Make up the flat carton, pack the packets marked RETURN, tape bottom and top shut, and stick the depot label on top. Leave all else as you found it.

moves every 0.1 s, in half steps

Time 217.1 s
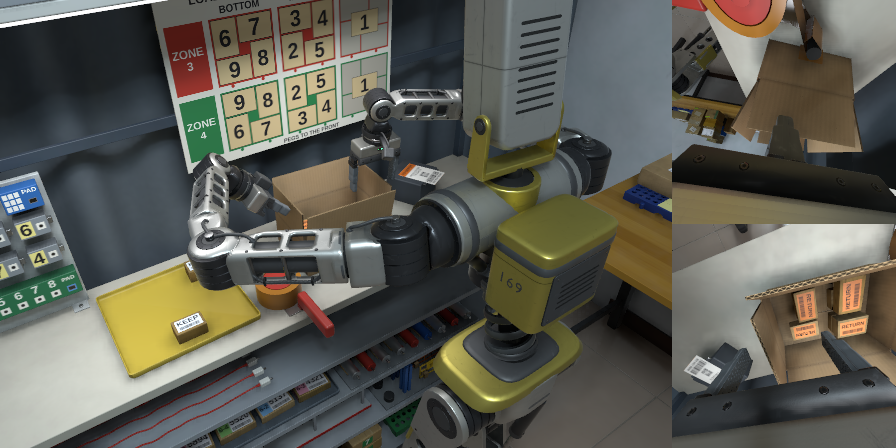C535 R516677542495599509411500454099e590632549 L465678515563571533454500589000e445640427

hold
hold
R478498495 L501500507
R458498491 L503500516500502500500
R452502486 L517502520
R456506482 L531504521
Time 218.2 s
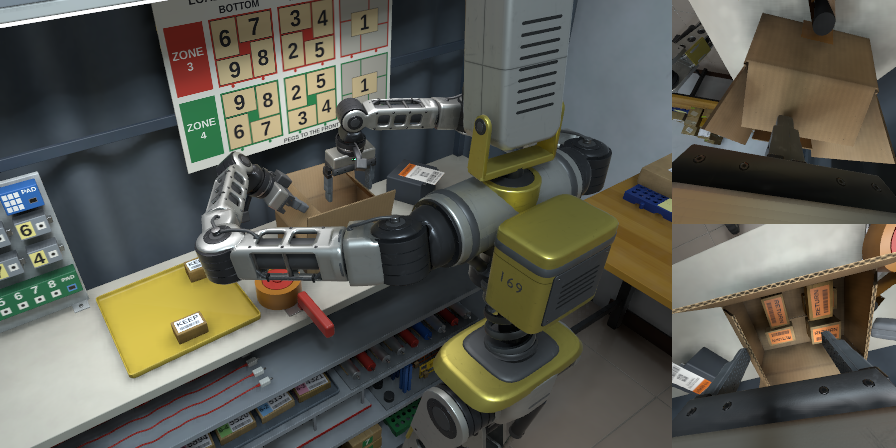C535 R501681535496599510411501454100e574633542 L476682523563570533455499589000e446643433

R474528488 L506554501
R474536488 L492550496
R475544489 L485544492
R481550493 L486530493
R486550496 L491520495
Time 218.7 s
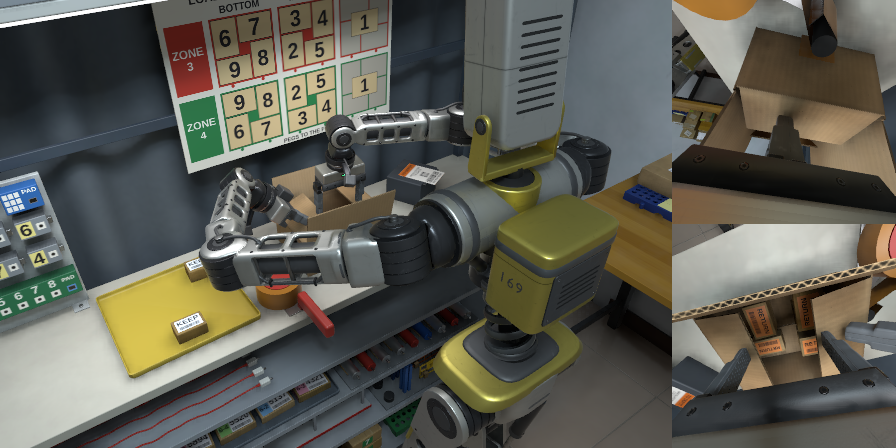C535 R495690532496599509411501454099e568638538 L475691523564570533455499589000e447647433

R493538498 L495514497
R497522500
hold
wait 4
L498500501
hold
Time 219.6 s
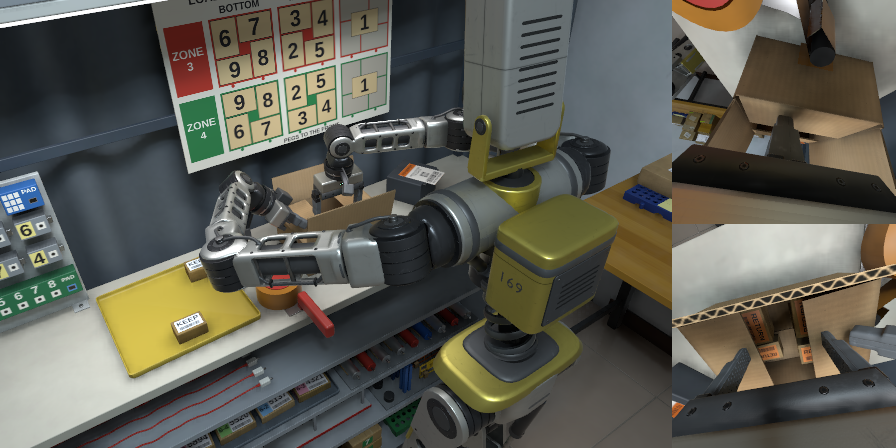C535 R494694532495599509411500454099e568640537 L474693522563571532455500589000e447647433

L498500501
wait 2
R498512501 L489454517500490500500e495474504
R497516503 L478408542500478500500e495456512
Re500498500 L478396573500464500500e500454531
L484412599499456498500e510456552
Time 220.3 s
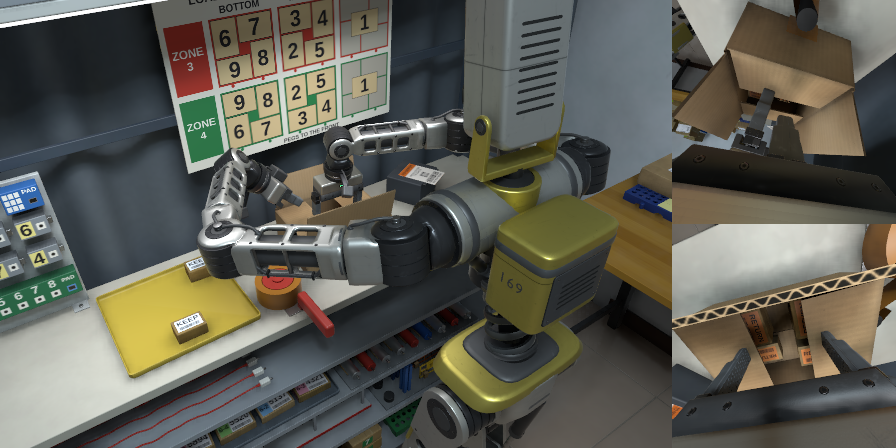C535 R494695532496600509411500454099e568640537 L471678531557571541442500581000e447640437

L480430613500460500500
L470450614500468500500
L464496598500482500500
L468538574
L485554526
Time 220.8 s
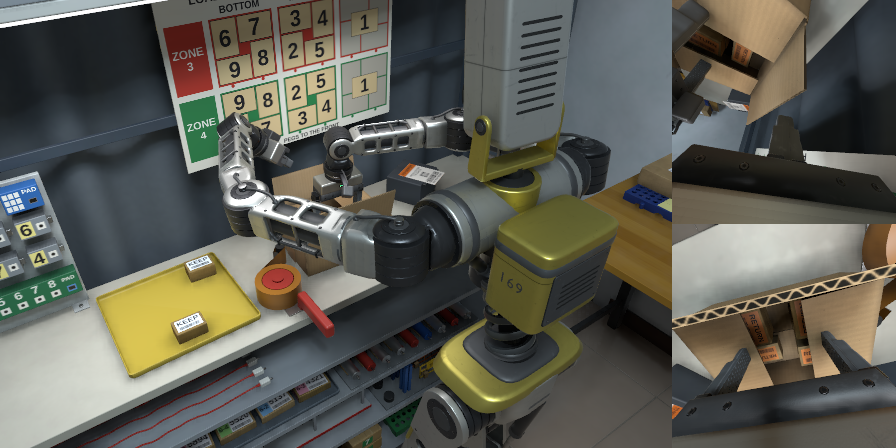C535 R494695532496600509411500454099e567640537 L463670557547571553424501566000e456636459

L506546482
L518526453
L526510444e465504433
L528514443e469498432
L526518447
